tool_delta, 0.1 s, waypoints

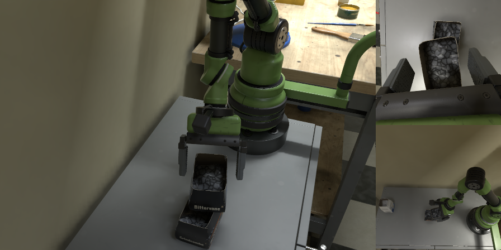R 44 470 474, -5 85 -53, -99 0 10, 94. Camera 587, 0 61 79, 100 0 0

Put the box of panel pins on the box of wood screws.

R485501528500500500500
